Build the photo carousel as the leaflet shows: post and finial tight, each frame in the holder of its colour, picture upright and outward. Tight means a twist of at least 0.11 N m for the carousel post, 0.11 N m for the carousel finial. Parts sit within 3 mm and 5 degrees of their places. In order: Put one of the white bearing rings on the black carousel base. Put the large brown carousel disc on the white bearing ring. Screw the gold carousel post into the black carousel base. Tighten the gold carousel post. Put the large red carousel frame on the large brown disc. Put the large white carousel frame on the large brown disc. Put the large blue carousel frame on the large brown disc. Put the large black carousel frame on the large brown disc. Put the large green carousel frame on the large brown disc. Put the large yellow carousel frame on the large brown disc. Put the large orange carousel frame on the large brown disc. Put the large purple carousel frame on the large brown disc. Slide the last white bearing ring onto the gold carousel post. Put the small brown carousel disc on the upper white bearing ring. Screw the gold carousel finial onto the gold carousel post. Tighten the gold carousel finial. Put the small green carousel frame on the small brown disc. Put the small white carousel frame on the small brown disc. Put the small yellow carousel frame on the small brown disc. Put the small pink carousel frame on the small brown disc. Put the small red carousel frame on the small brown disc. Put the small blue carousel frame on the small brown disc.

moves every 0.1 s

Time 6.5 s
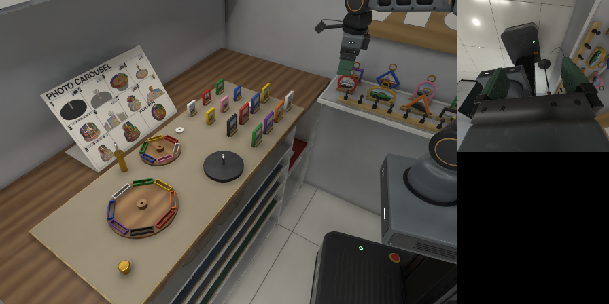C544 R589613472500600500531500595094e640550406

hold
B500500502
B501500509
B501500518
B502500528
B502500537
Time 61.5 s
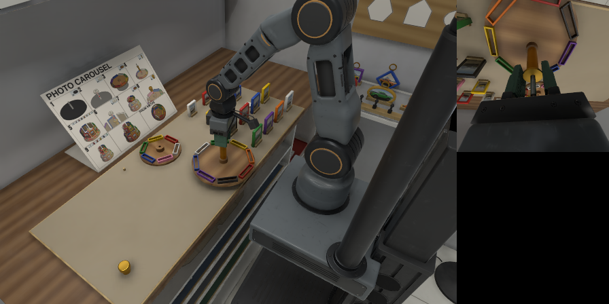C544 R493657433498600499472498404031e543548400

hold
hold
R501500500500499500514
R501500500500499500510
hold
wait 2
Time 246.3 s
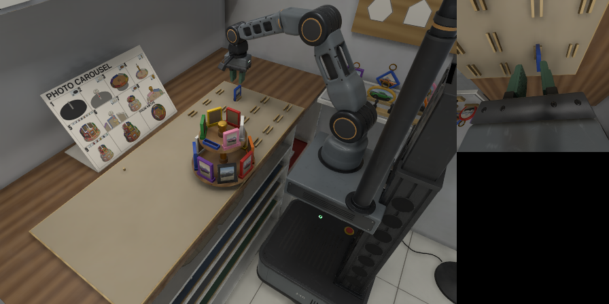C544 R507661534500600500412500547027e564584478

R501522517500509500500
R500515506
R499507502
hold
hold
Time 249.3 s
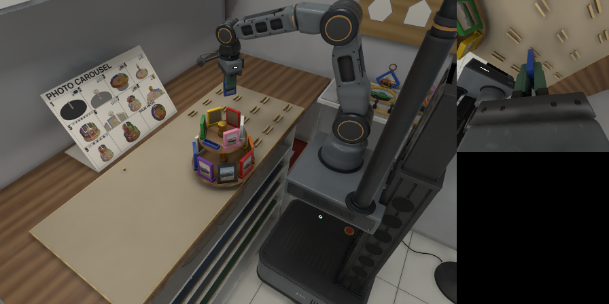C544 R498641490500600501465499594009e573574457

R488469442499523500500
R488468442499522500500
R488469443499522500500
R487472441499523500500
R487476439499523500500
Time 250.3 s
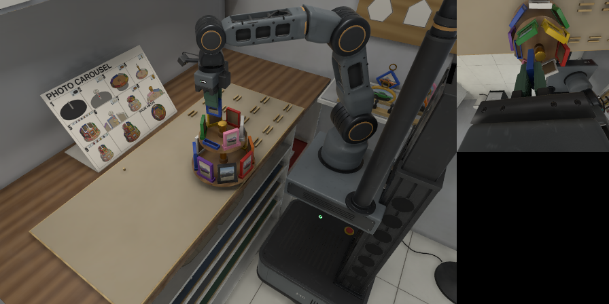C544 R486620429500600501545499589009e570574442

R493518470499512500500
R496530484499506500500
R498537493500503500500
R500533499
R500523500
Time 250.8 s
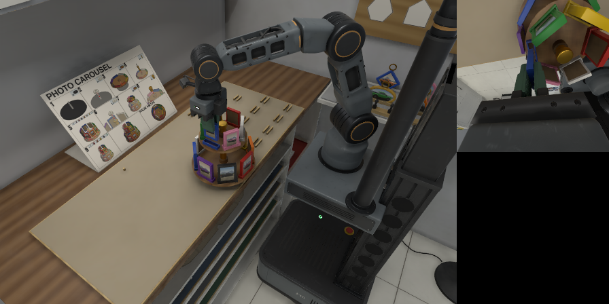C544 R485634421500600500555499583009e566576439

R500511500
R500504500
hold
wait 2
R500500501
R499501501
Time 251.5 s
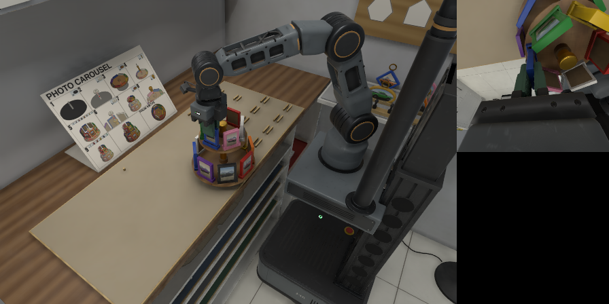C544 R485637421500600500555500583009e566576439

R499503501
R499505500
R500506500
R500506500
R500505500
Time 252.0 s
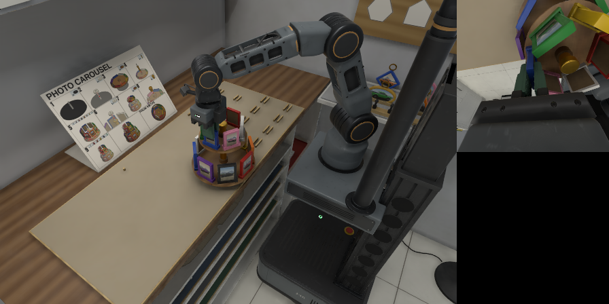C544 R484639421500600500555500583009e565576439

R500503500
hold
hold
R500500500500499500518
hold
hold
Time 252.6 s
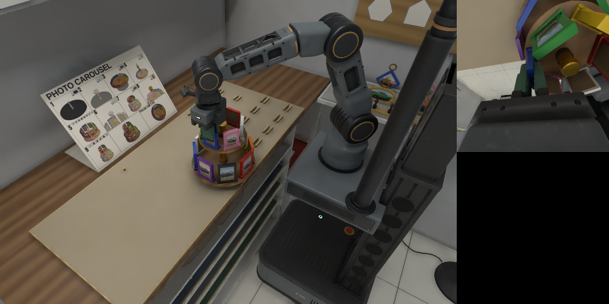C544 R484640421500600500555500584009e565576439

hold
hold
hold
hold
hold
hold
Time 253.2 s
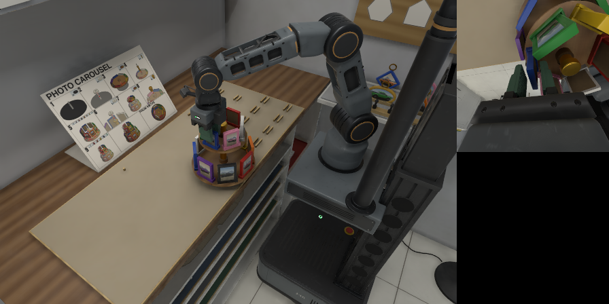C544 R484640421500600500555500584027e565576439

R500494500
R500485500500500500539
R501472500
R502463501
R508461502
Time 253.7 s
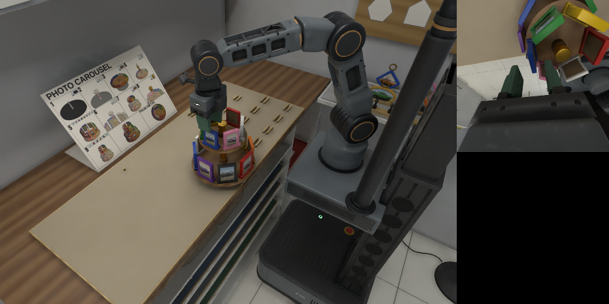C544 R485628421500600500555500584045e567576439

R518466504
R535475507
R550483510
R556487512
R553489511
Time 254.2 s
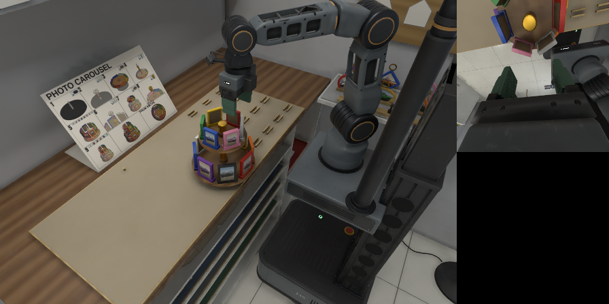C544 R506617426499600500555500584066e586570443

R541492509
R528495506
R514498503
hold
R501500500
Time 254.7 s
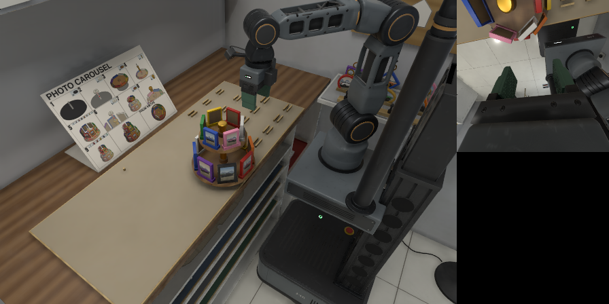C544 R517615428500600500555500584066e599569446

R500500500
hold
hold
hold
hold
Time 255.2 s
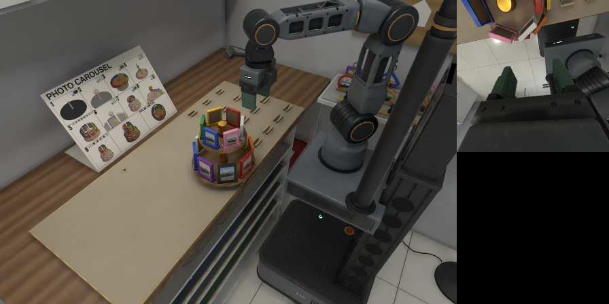C544 R517615428500600500555500584066e599569446

hold
hold
hold
hold
hold
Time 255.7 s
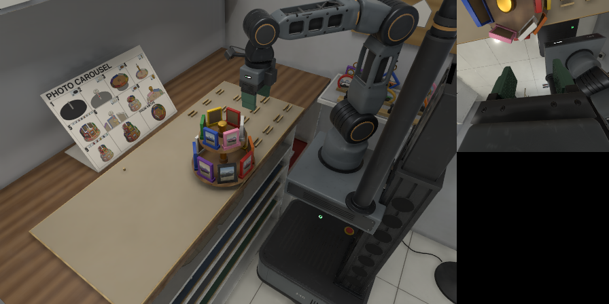C544 R517615428500600500555500584066e599569446

done
